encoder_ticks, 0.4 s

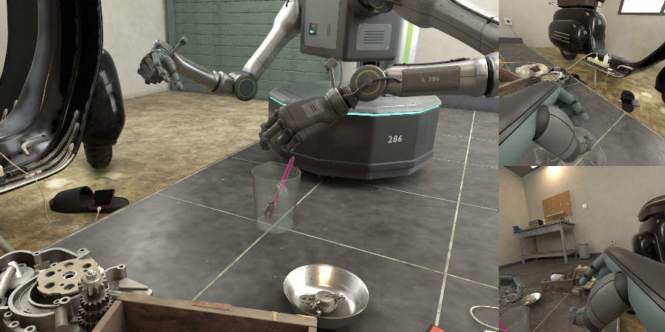R joints 39 -4 82 72 -79 -14, 636 105 326, -35 75 -57, 62 64 45, 27, tips 18 24 148, 18 87 149, 8 52 88, -11 48 78, -26 46 71. L joints -27 65 131 43 -29 70, 425 411 223, 26 -62 -74, -94 -33 -5, 26, tips 18 -34 148, 27 -77 149, 7 -77 149, -12 -49 71, -26 -47 65. Torso joints 61. Camera 712 1261 485, -24 -91 -34, -97 26 1
2488,2001,2978,2866,1154,1890,27,18,24,148,18,87,149,8,52,88,-11,48,78,-26,46,71,1743,2793,3533,2540,1715,2842,26,18,-34,148,27,-77,149,7,-77,149,-12,-49,71,-26,-47,65,61

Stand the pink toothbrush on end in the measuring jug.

2488,2001,2979,2866,1154,1890,27,18,24,148,18,87,149,8,52,88,-12,48,78,-26,47,70,1680,3009,3583,2310,1810,3231,36,18,-28,148,28,-82,149,7,-83,149,-12,-49,76,-26,-47,70,61
